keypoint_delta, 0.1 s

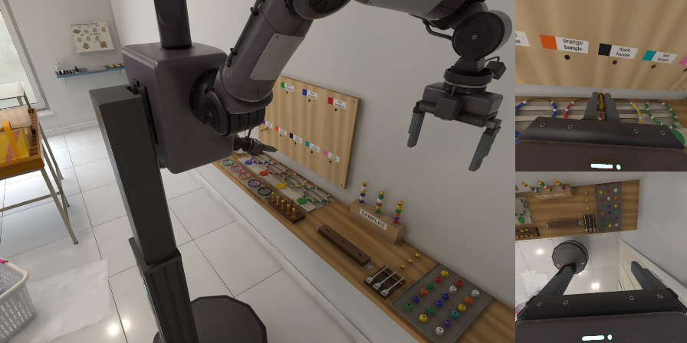R 354 271 517, 0 100 0, 57 0 -82, 110. L 59 644 1280, 84 39 38, 44 -9 -89, 11. Base. Camera 793, -1 51 86, 100 2 0

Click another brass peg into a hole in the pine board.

R500500500 L488515525499451540506447519 B500500500
